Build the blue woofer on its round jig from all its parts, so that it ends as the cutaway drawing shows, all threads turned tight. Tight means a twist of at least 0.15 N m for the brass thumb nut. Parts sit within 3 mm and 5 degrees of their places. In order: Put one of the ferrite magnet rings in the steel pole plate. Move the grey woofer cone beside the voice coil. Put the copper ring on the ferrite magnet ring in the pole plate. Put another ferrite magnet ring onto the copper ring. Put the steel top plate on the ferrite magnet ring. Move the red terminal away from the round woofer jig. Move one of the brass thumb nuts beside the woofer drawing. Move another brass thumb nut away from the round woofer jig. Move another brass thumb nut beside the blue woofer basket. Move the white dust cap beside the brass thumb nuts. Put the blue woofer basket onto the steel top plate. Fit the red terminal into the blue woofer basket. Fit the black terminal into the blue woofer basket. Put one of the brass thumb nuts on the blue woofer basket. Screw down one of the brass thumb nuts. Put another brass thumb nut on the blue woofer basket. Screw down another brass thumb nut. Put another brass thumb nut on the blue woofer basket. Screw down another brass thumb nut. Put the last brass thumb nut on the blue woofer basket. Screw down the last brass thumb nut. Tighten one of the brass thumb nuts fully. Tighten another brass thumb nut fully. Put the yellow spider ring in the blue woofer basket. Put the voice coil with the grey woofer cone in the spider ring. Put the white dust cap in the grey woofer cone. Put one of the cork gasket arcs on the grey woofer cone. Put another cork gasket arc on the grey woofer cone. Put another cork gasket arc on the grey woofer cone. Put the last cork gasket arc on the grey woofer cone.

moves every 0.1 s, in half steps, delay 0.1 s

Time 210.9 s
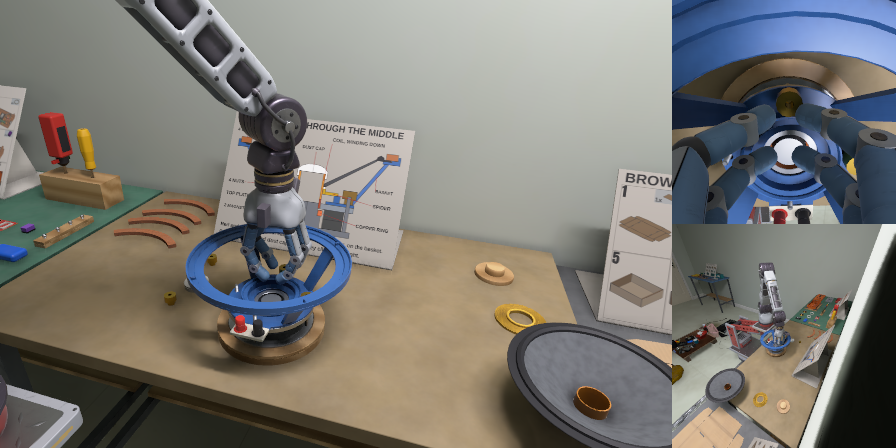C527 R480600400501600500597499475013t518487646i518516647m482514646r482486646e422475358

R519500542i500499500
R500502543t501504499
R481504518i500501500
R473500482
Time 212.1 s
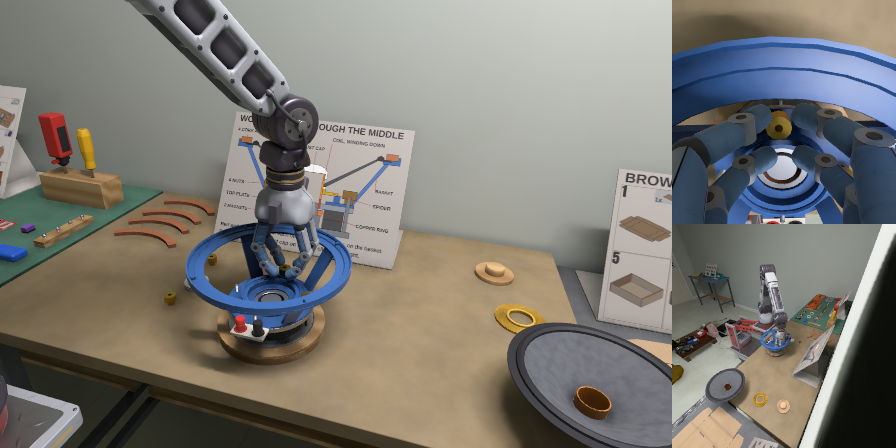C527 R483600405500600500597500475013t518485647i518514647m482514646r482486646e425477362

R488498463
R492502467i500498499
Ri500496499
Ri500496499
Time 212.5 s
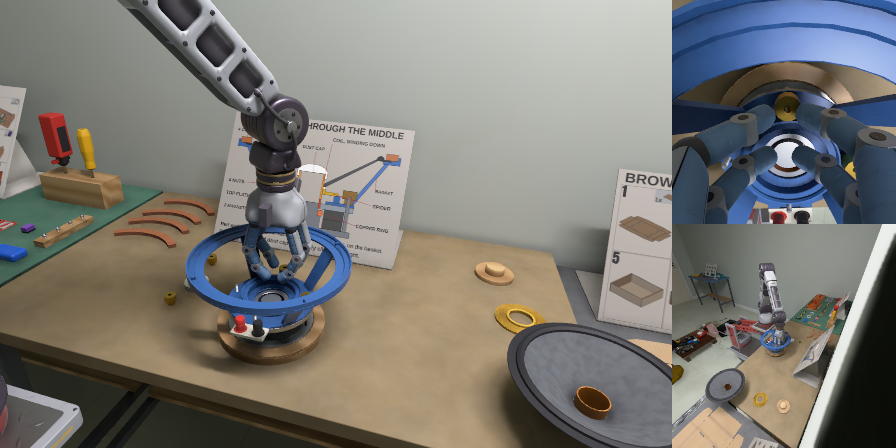C527 R480600401501600500597499475014t518486646i518517647m482514646r482486646e422475359

R497504498
Ri500495499
hold
hold
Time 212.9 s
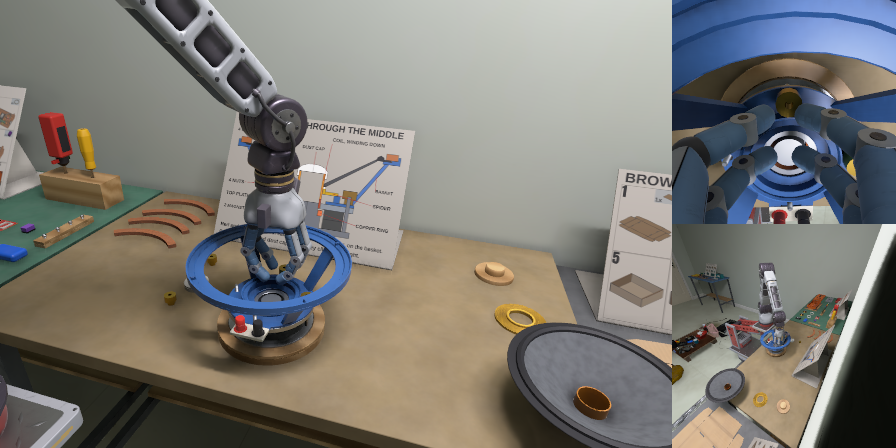C527 R480600401501600500597499475014t518486646i518516647m482514646r482486646e422475359

R509504494i500494499
R519504492
R522504514
R517500540t500501500i500500501
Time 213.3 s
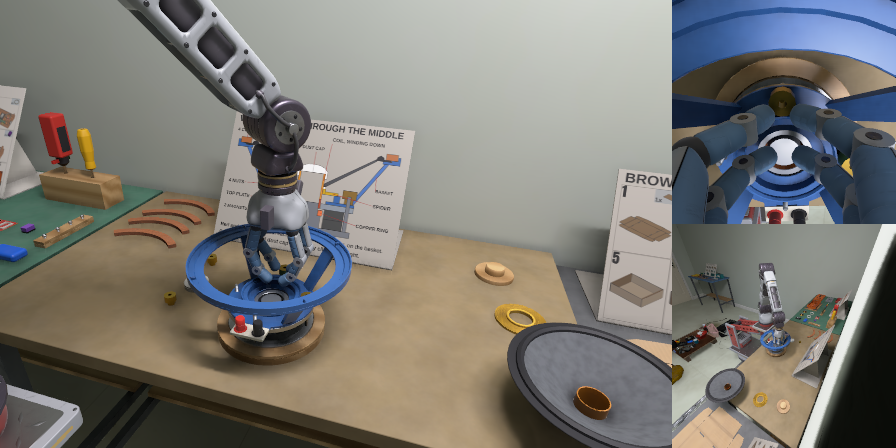C527 R482600400500600500597500475010t518485646i518512646m482514646r482486646e423476359

R499502542i500503501
R480504517t501503500
R473500482t500501500
R484500458i500501500
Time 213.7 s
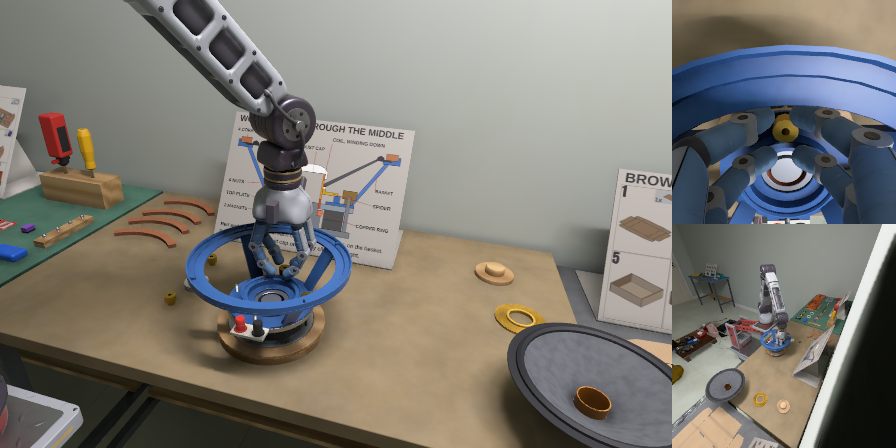C527 R481600406500600500597500475011t518486647i518513647m482514646r482486646e424477362

R500502457
R517506480i500496499
R525504516t500499500i500498500
R519500542
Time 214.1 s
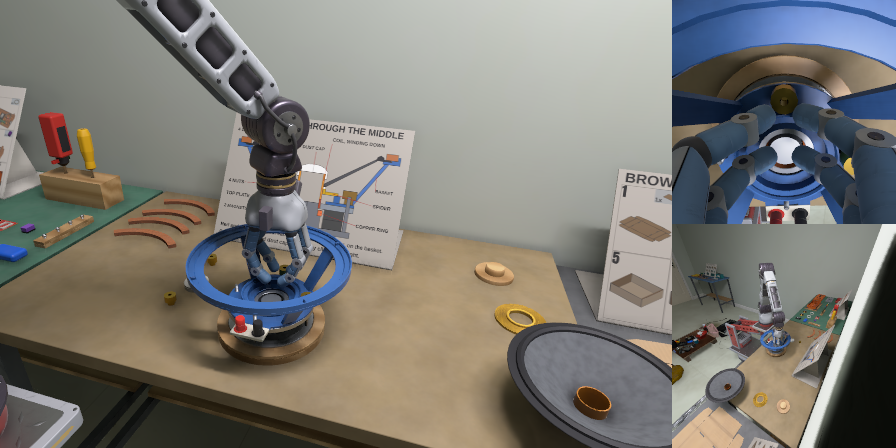C527 R481600399500600500597500475012t518486647i518514647m482514646r482486646e423476359

R500502543t501504499
R481502518t501505499i500501500
R475498484t500502500
R484498458
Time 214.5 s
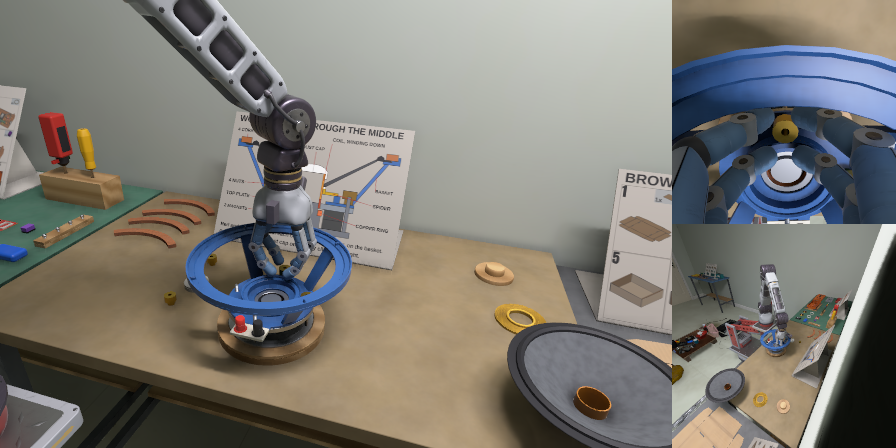C527 R481600406500600500597500475011t518486647i518514647m482514646r482486646e424477362

R501502458t500499500i500497499
R517506480
R525504516
R519498542i500499500
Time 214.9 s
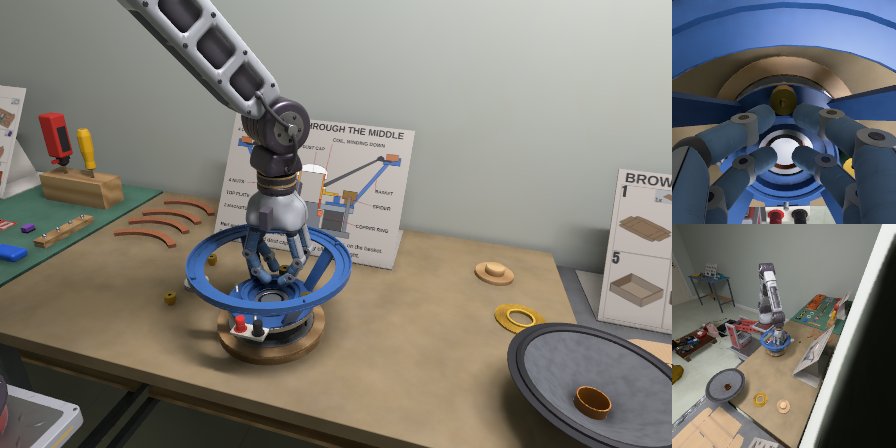C527 R481600400500600500597500475013t518485647i518514646m482514646r482486646e423476359

R499500542t501505499
R481502518
R475500484
R484500458t500499500
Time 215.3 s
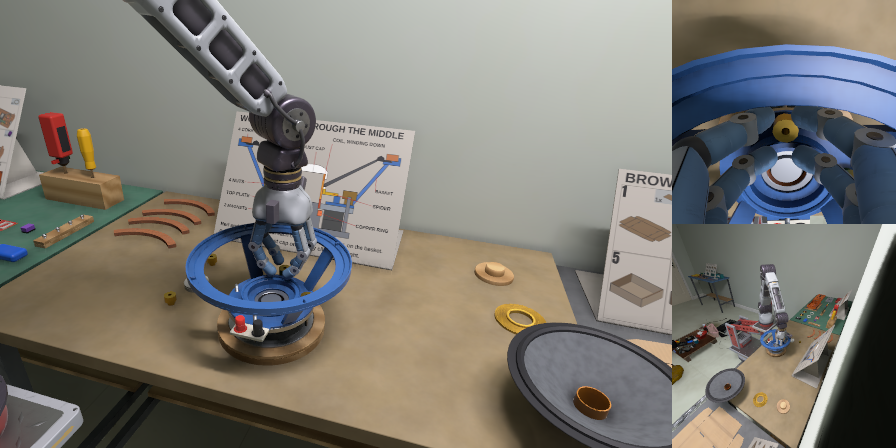C527 R481600406500600500597500475011t519486647i518514646m482514646r482486646e424477362

R500500457t500499500i500498500
R516506479
R525504516i500498500
R519500542
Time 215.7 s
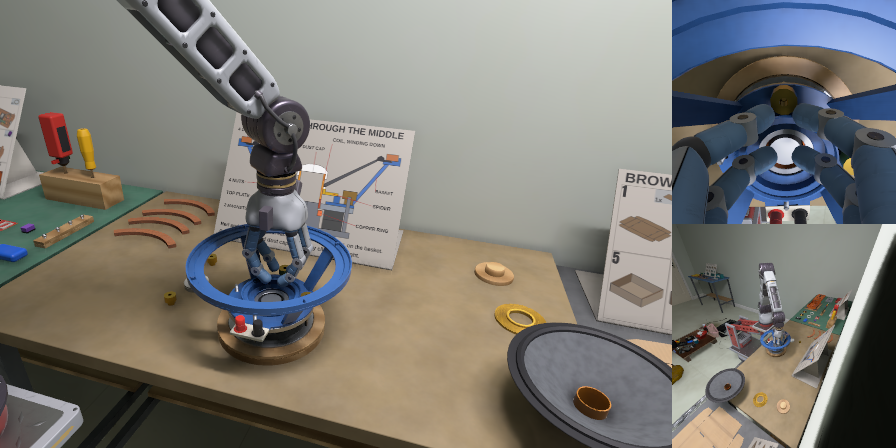C527 R481600400500600500597500475013t519485647i518514647m482514646r482486646e423476359

R500500543t500504499
R480504517t500504499i500501500
R473498482t500501500
R484500458
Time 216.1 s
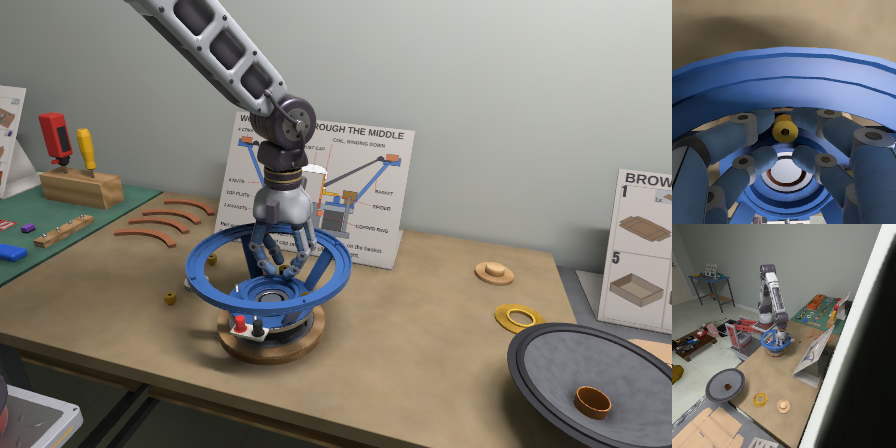C527 R481600406500600500597500475011t518486646i518514647m482514646r482486646e424477362

R501500458i500497499
R517506480
R525504516i500498500
R519500542
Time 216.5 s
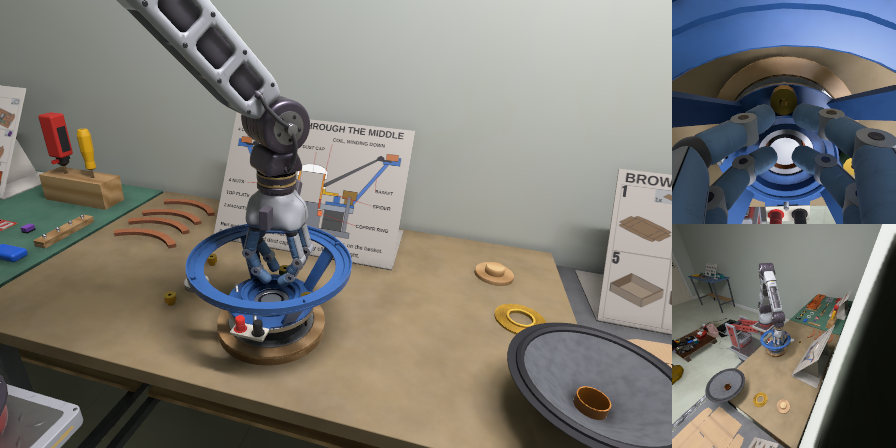C527 R481600400500600500597500475013t518486647i518514646m482514646r482486646e423476359

R500502540
R480504517t501503499
R473498482t500501500
R483498460
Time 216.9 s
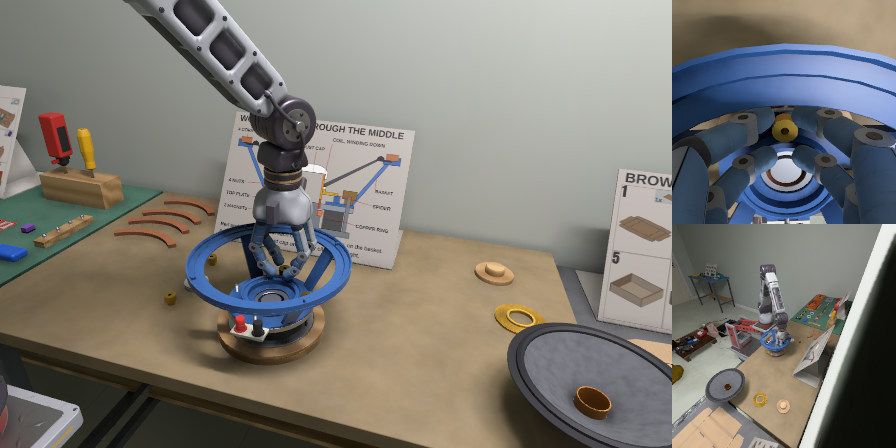C527 R481600406500600500597500475011t518486647i518514647m482514646r482486646e424477362

R500502457
R517506480
R525504516i500497499
R519500542i500499500
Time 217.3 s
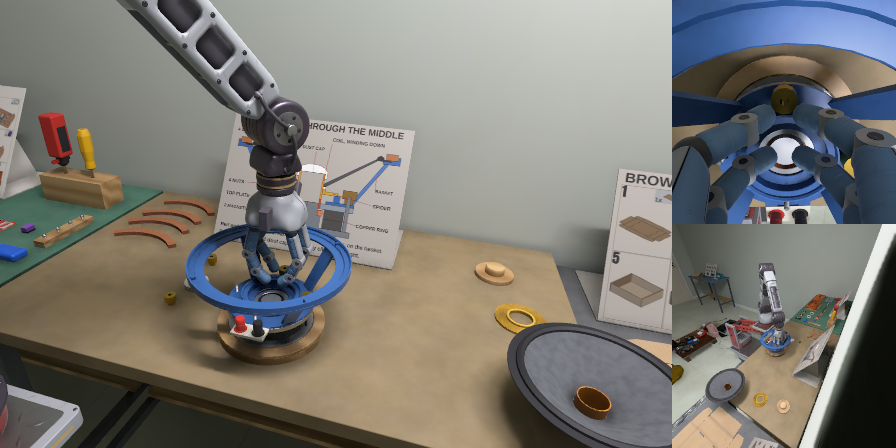C527 R481600399500600500597500475012t518486647i518514647m482514646r482486646e423476359

R500500543
R481502518i500501500
R478500486
R488500463
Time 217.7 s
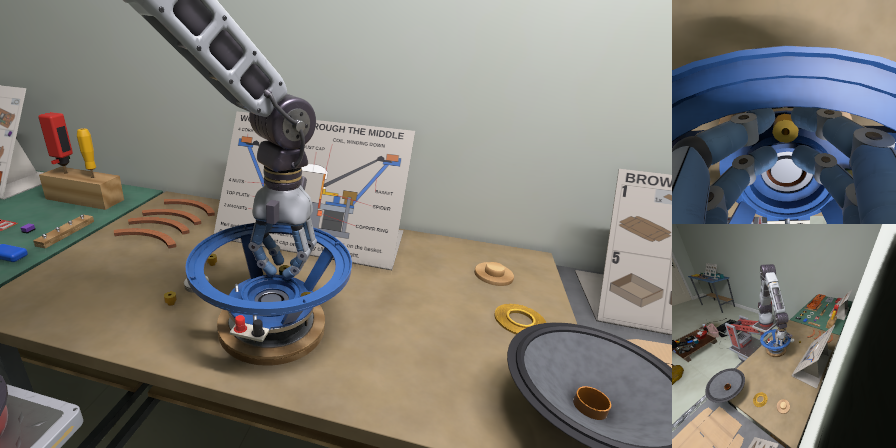C527 R481600406500600500597500475011t518486647i518513647m482514646r482486646e424477362

R491500466
Ri500497500
Ri500497500
R498504499i500496500
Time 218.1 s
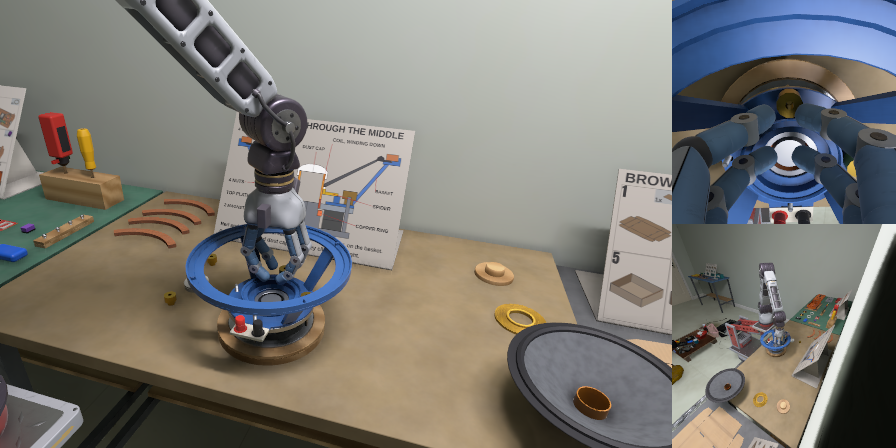C527 R480600401501600500597499475014t518486647i518516647m482514646r482486646e422475359

hold
R502504497i500495500
R513506490i500495499
R520506497
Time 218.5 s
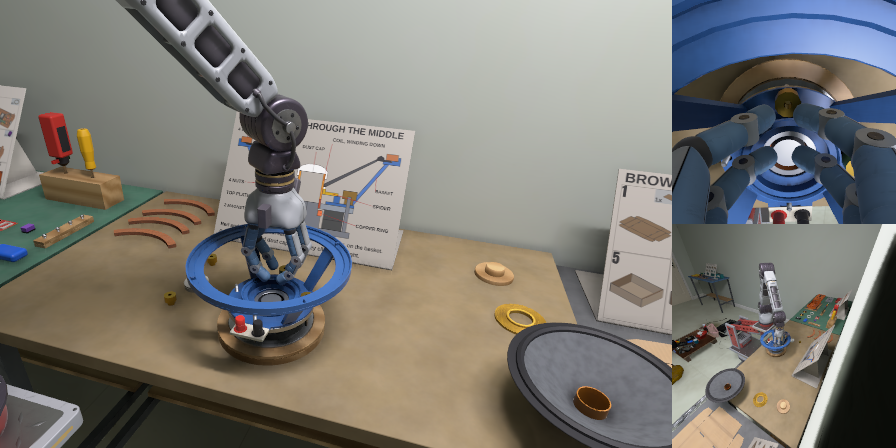C527 R480600400501600500597499475012t518486647i518514647m482514646r482486646e422475359

R522502524
R513500542i500501500
R494504535t501502499i500502500
R476504509
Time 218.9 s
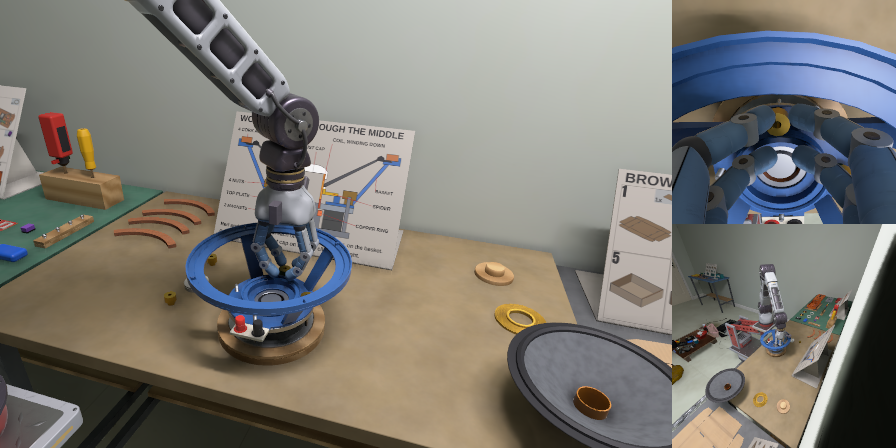C527 R483600405500600500597500475009t518486647i518512646m482514646r482486646e425477361

R475498474
R488500456
R504502461i500496499
R522504491
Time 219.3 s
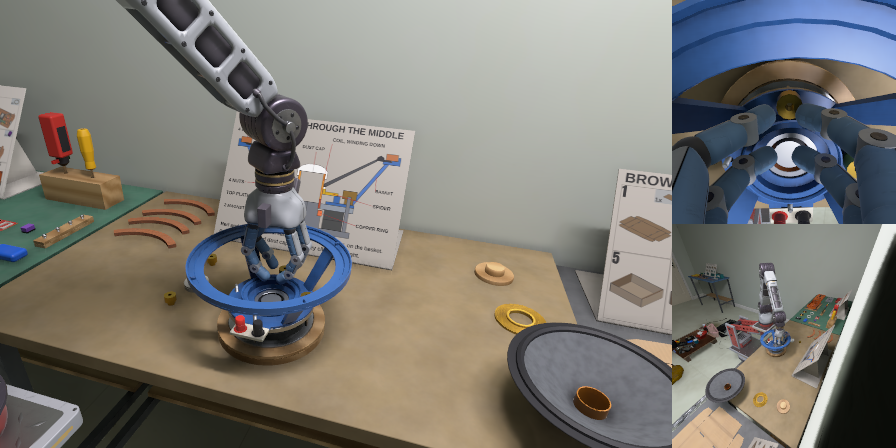C527 R480600400501600500597499475013t519487646i518516646m482514646r482486646e422475359

R525502526
R512500544
R491504536t500501500
R477504508
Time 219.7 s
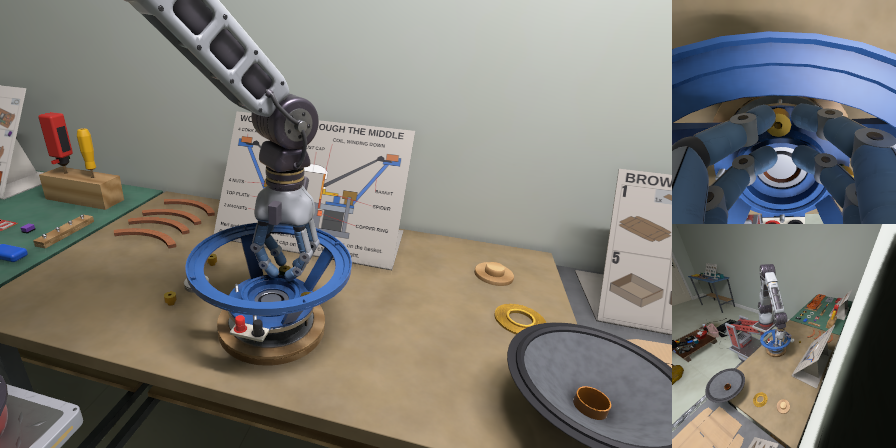C527 R483600405500600500597500475011t518486646i518514646m482514646r482486646e425477361

R476498475
R488498456
R506502459
R522506491
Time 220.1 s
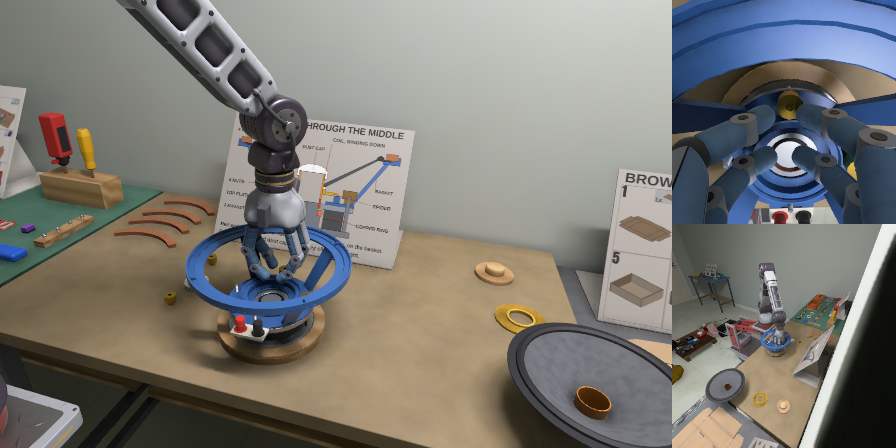C527 R480600400501600500597499475014t518486646i518516647m482514646r482486646e422475359

R525502526
R512500544
R491502536t501501500
R477504508
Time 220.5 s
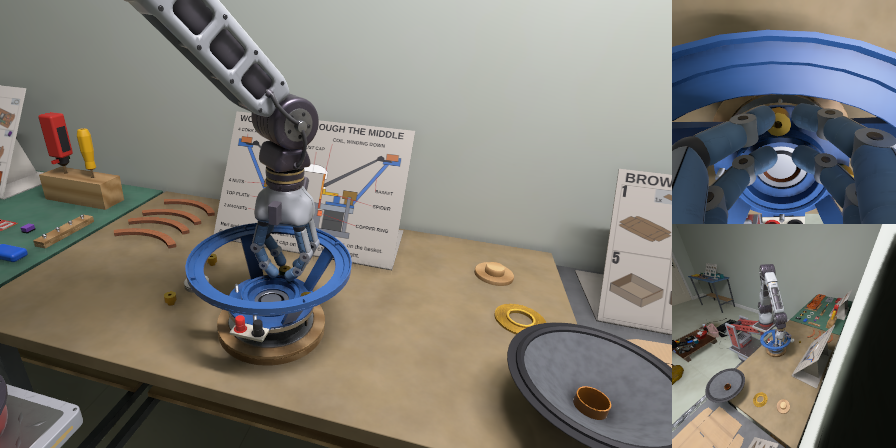C527 R483600405500600500597500475012t518486646i518514646m482514646r482486646e425477361

R476498475
R490500457
R504502461
R522504491
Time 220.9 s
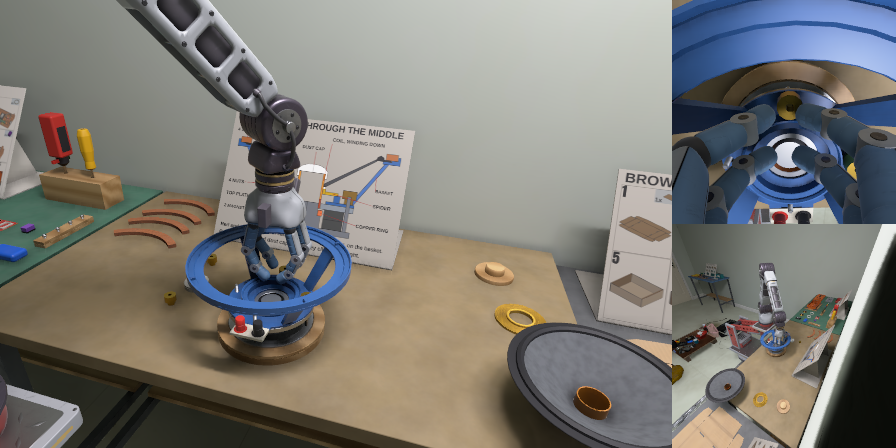C527 R480600400501600500597499475013t519486646i518516647m482514646r482486646e422475359

R525502526
R513500542
R492504534
R477502508
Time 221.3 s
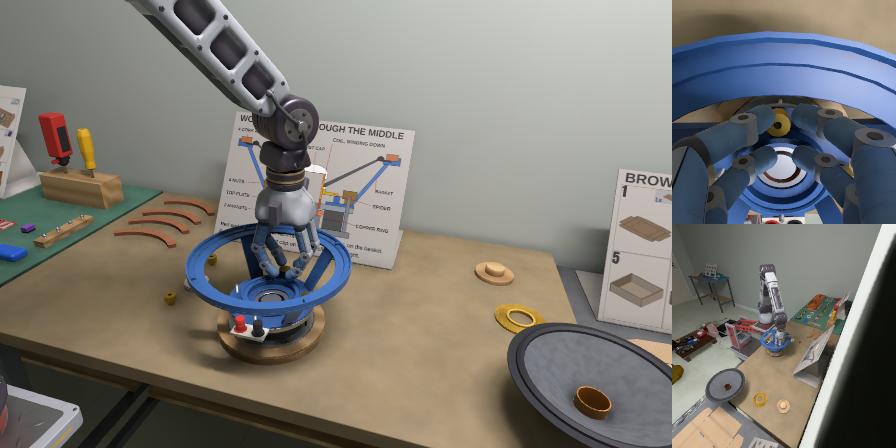C527 R483600405500600500597500475011t519486646i518514646m482514646r482486646e425477361

R475498474
R488498456
R506502462
R523506492
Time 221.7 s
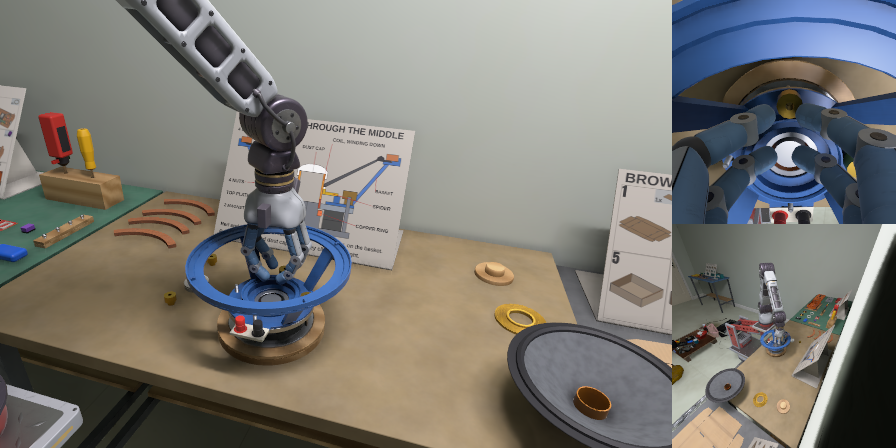C527 R480600400501600500597499475013t519486646i518516647m482514646r482486646e422475359

R525502526
R512500544
R491504536
R477502508
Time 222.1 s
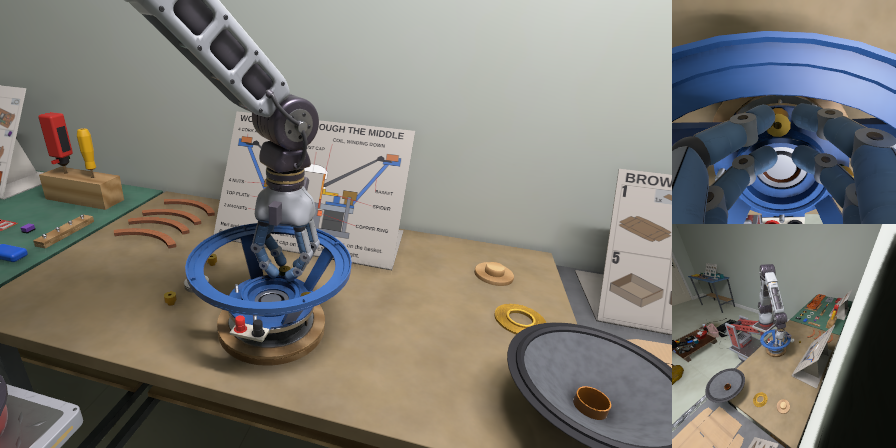C527 R483600405500600500597500475012t518486646i518514646m482514646r482486646e425477361

R480498477
R489500464
R493502470
R494504488
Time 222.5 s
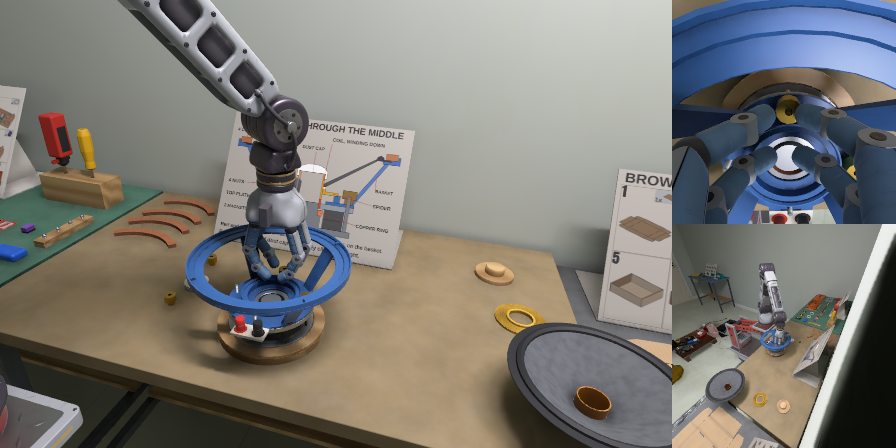C527 R480600401501600500597499475014t519486646i518516647m482514646r482486646e422476360

Ri500497500
Ri500496500
Rt500496500i500499499m500504500r500496500
Rt500493500i500503499m500507500r500493500
Rt500490500i500508499m500510500r500490500
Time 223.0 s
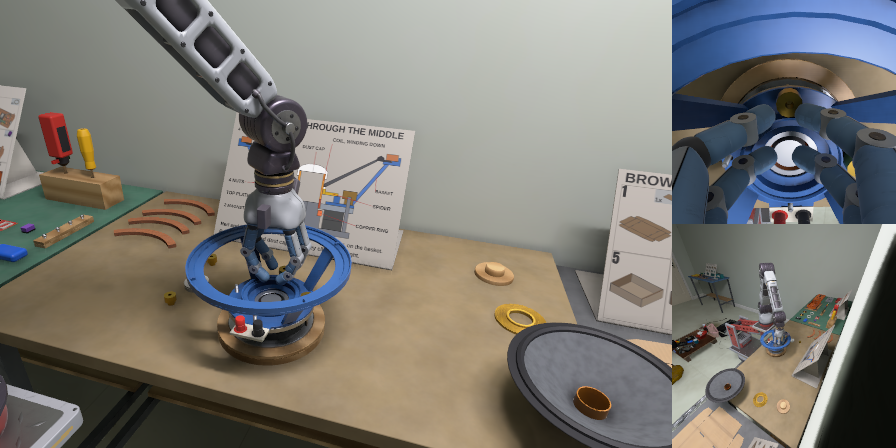C527 R480600401501600500597499475015t519485646i518516647m482514647r482486647e422475359

Rt500492500i500510500m500508500r500492500
hold
Ri500503500
R503494500r500499500
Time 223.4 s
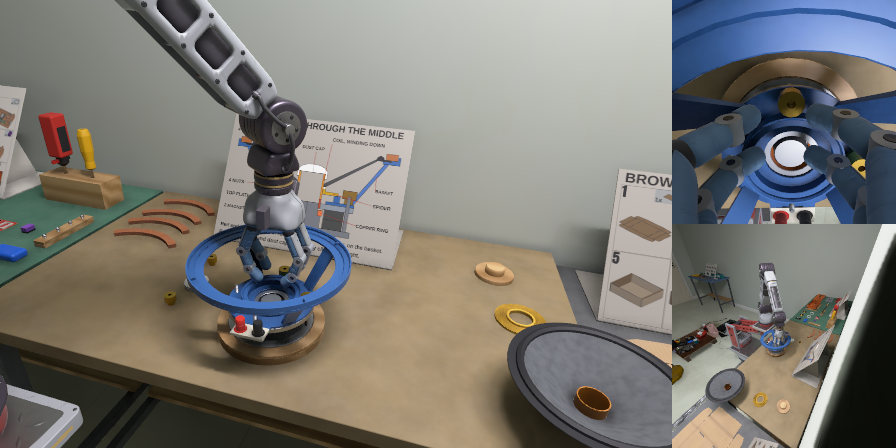C527 R479600401500600500597500475034t519475646i518525646m482524647r482476647e422475359

R504480501i500499500
R506458499
R506432499
R497420498500494500500
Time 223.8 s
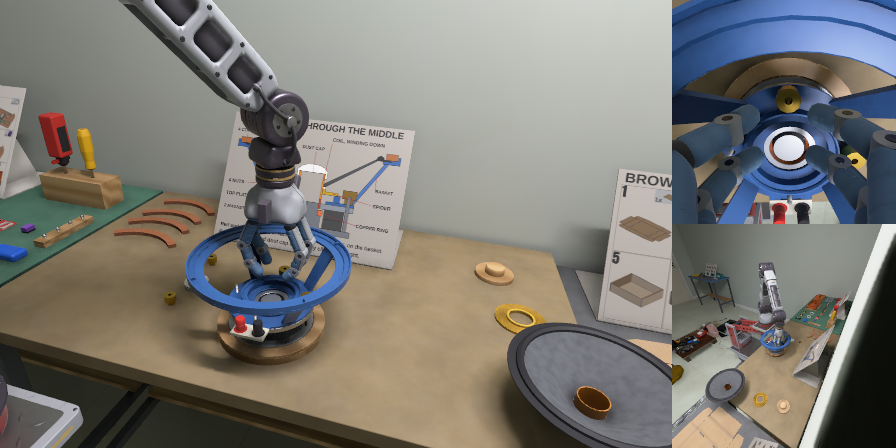C527 R480596401500600500597500475035t519475646i518526646m482525647r482475647e421474358

R477432498500484500500
R452454501500470500500
R425476504500452500500
R411490506499442502500
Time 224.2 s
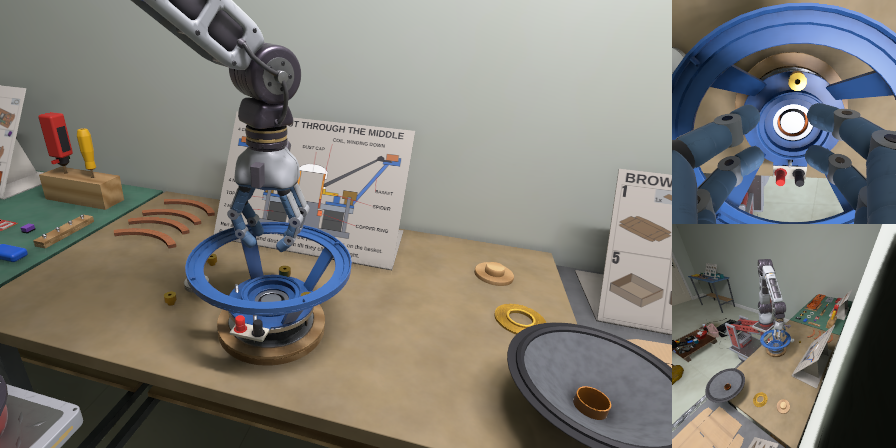C527 R476583400501600500599499486035t519475646i518525646m482525647r482475647e411470352

R412496504499444502500
R412498504502444501500
R399498505502436501500
R394504505499432502500
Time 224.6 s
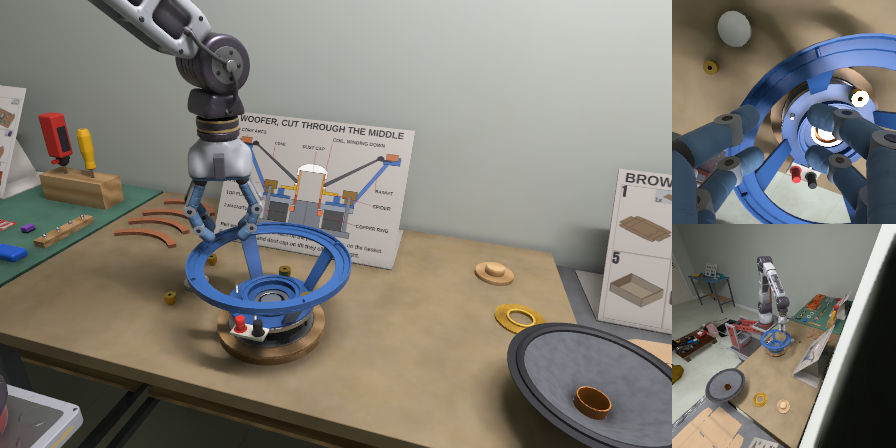C527 R457581401501600500596499526034t519475646i518525646m482525647r482475647e400467346

R405514504499440502500
R428530503500452503500
R450554503502468501500
R473570502502484501500
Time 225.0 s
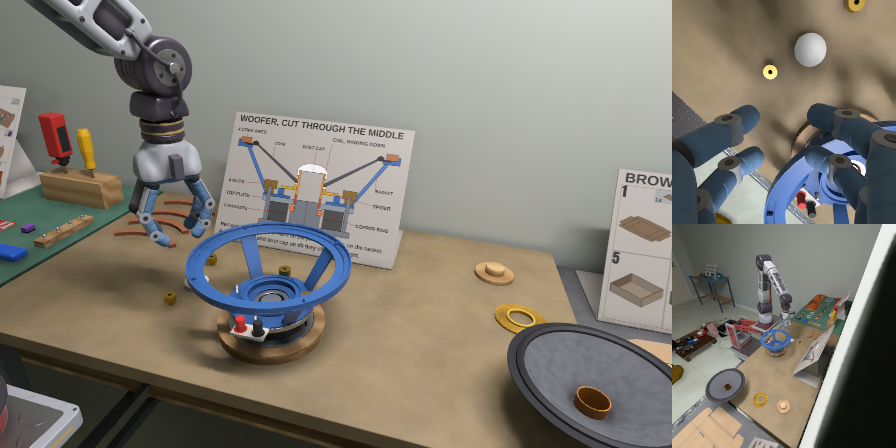C527 R438584402500600500576500564034t519475646i518525646m482525647r482475647e392465341

R490576500500494500500
R497576500
R498574499
R500568500
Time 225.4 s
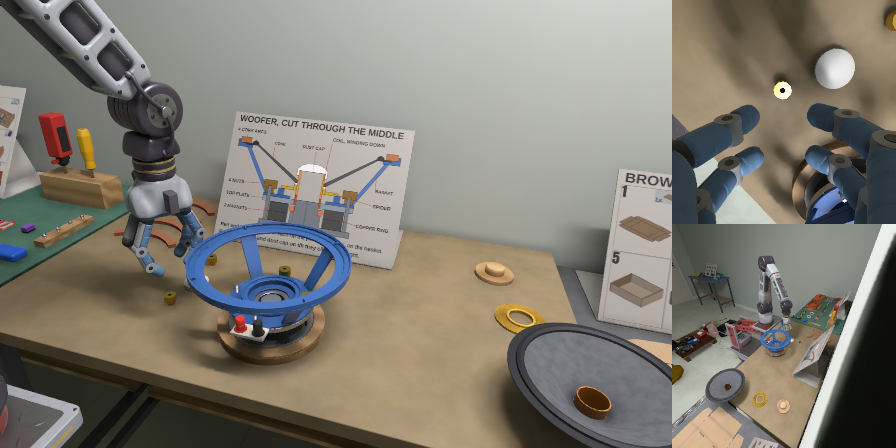C527 R434599402500600500571500570034t519475646i518525646m482525647r482475647e397467350

R500554500
R500538500
hold
hold
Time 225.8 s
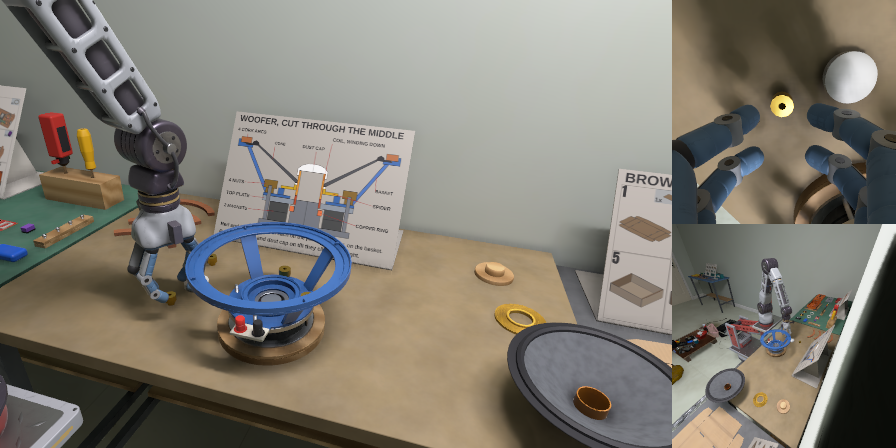C527 R434611402500600500571500570034t519475646i518525646m482525647r482475647e404470359

R500500500
hold
R500506500
R500516500
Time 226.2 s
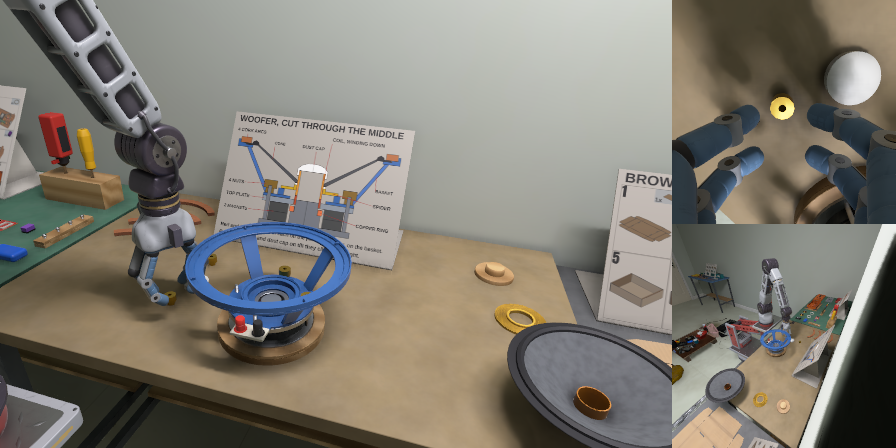C527 R434612402500600500571500570034t519475646i518525646m482525647r482475647e404470360

R500528500499500502500
R500528500
R500522500
hold
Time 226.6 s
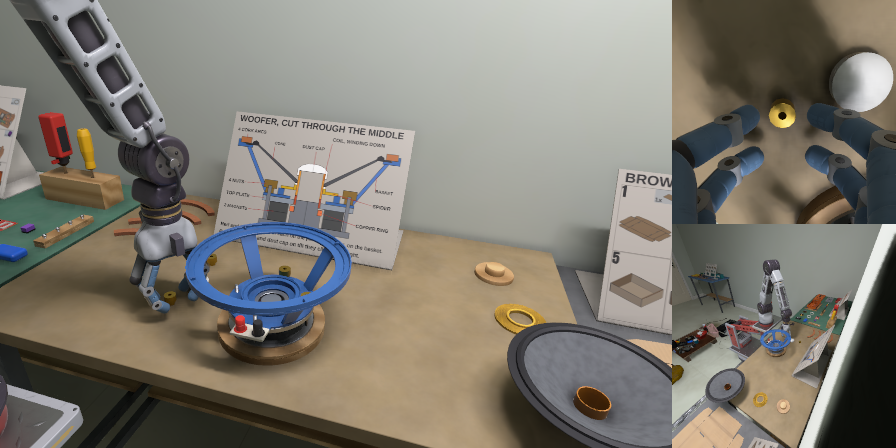C527 R434616402500600500571501570034t519475646i518525646m482525647r482475647e407472364

R500504500
hold
hold
Rt500502500i500498500m500497500r500503500
Rt500504500i500496500m500495500r500505500
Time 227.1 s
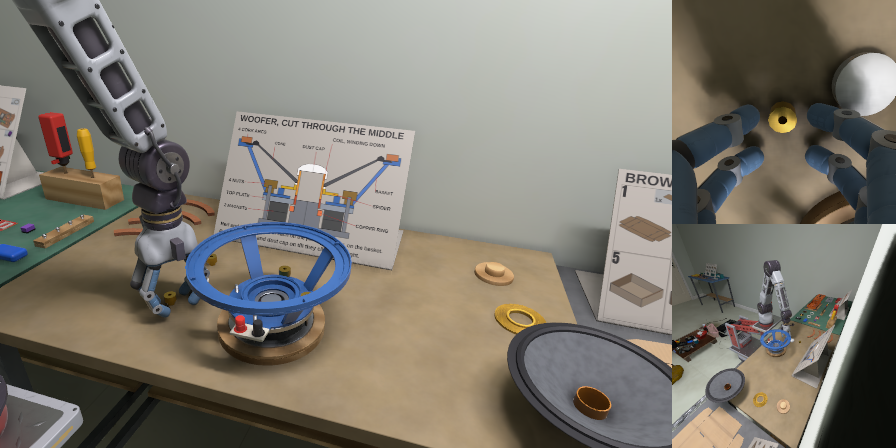C527 R434618402500600500571500570034t519475646i518525646m482525647r482475647e408473365

Rt500504500i500496500r500505500
Rt500504500i500496500m500495500r500505500
Rt500504500i500496500m500495500r500505500
Rt500504500i500496500m500495500r500505500
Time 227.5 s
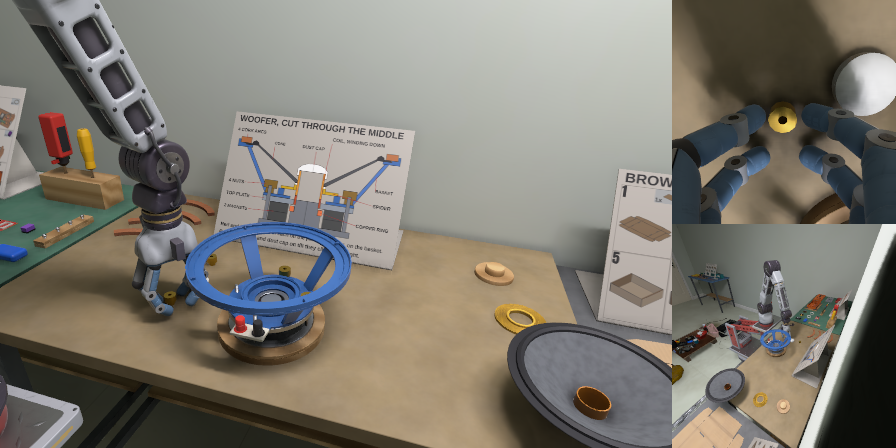C527 R434618402500600500571500570025t519480646i518521646m482519647r482481647e408473365

Rt500504500i500496500m500495500r500505500
Rt500504500i500496500m500495500r500505500
Rt500499500i500496500m500495500r500505500
Rt500499500i500501500m500495500r500505500
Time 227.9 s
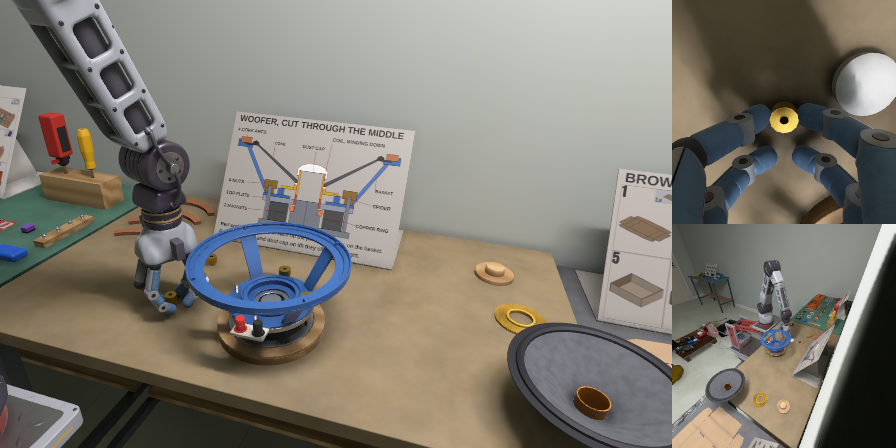C527 R434618402500600500571500570018t519483647i518517647m482513647r482487647e408473365

Rm500495500r500505500
Rm500495500r500505500
Rm500495500r500505500
Rt500504499i500494499m500496498r500505498
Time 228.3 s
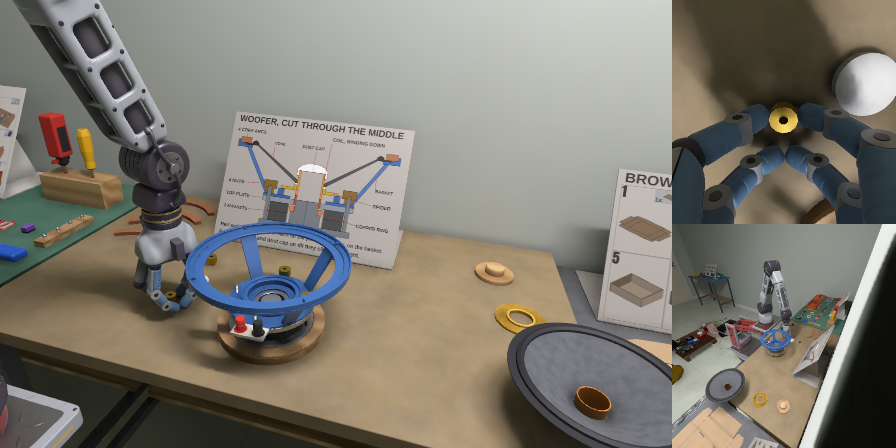C527 R434618402500600500571500570020t519482647i518518647m482508647r482493647e408473365

Rt500509497i500487496m500490495r500510495
Rt500513495i500482493m500484491r500516491
Rt500510496i500486494m500487493r500513493
Ri500486495m500487494
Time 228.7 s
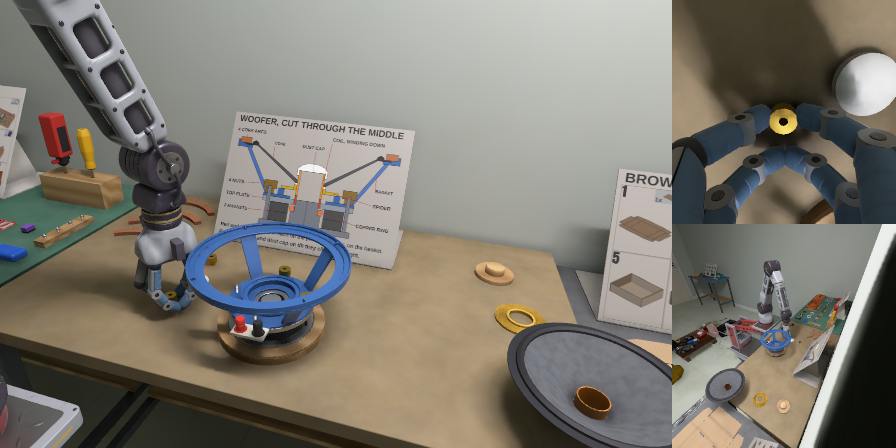C527 R434618402500600500571500570015t519484646i518515646m482506646r482495646e408473365

hold
hold
hold
hold
R500492500
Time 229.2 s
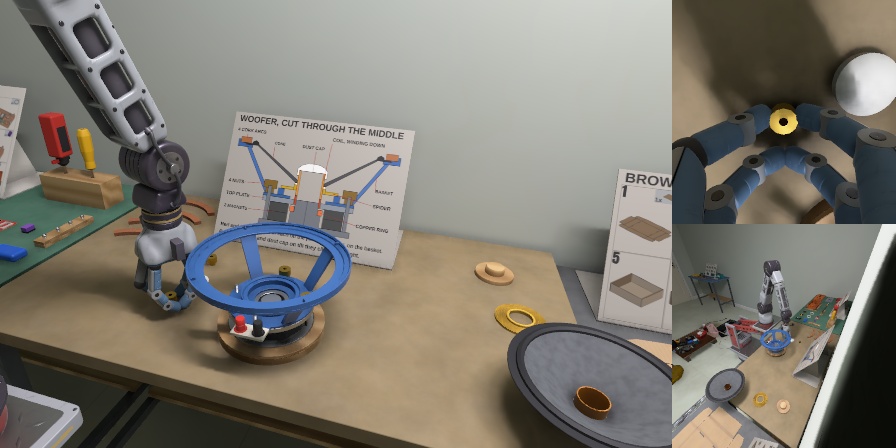C527 R434618402500600500571500570015t519484646i518515646m482506646r482495646e408473365

R500482500
R500474500
R500472500
R500476500
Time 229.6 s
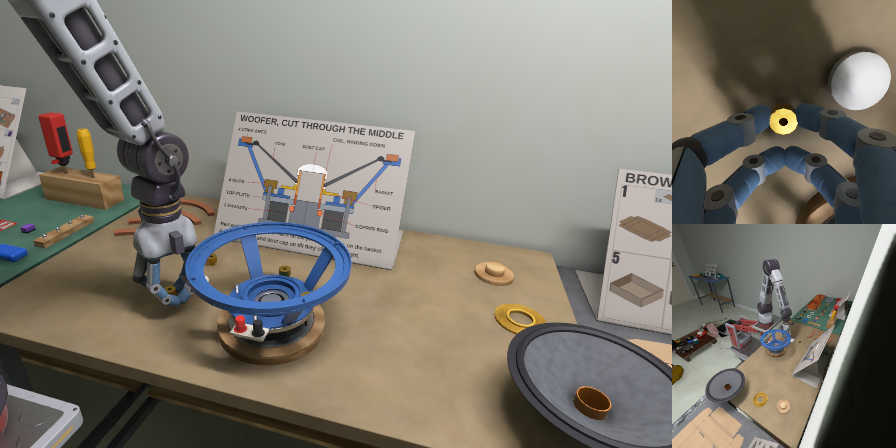C527 R434614402500600500571500570015t519484646i518515646m482506646r482495646e406471362

hold
hold
hold
R500498500
R500486500
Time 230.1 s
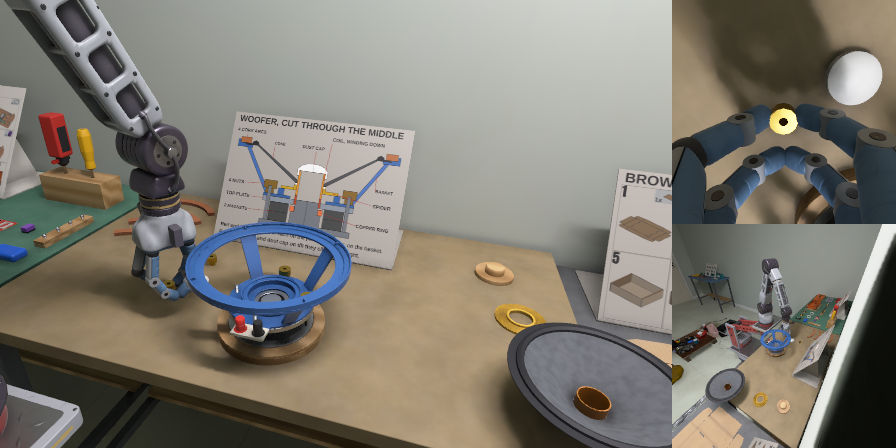C527 R434612402500600500571500570015t519484646i518515646m482506646r482495646e404470360

R500466500
R500436500
R502410501502498501500
R508394499502496501500t500510496i500485494m500486493r500513493
